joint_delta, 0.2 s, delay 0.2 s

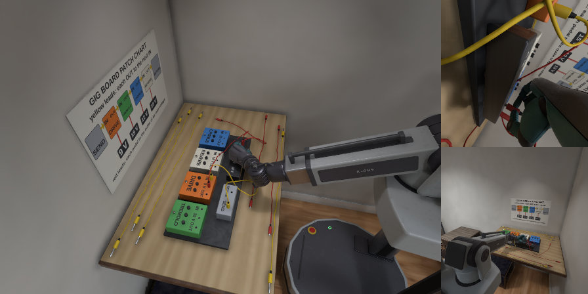R joints -9 64 50 -88 -56 30, 634 -101 90, 3 -95 -31, 100 4 -5, 0, tips 17 38 104, 20 57 103, 7 32 69, -8 29 64, -17 31 56. Torso joints 695. Base. Camera 454 648 902, 24 -65 -72, -94 -34 -1

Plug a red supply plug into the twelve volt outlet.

R501492504495502509500t504519486i503484488m500500500r499500500l501500501 B500500500
